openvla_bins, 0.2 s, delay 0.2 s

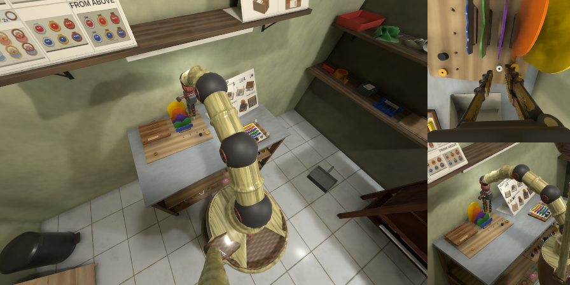R -156 -224 1067, 0 52 85, -58 -69 43, 30. Base. Camera 868, 0 -53 -85

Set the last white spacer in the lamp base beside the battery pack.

127 135 139 128 128 128 57 128 128 128
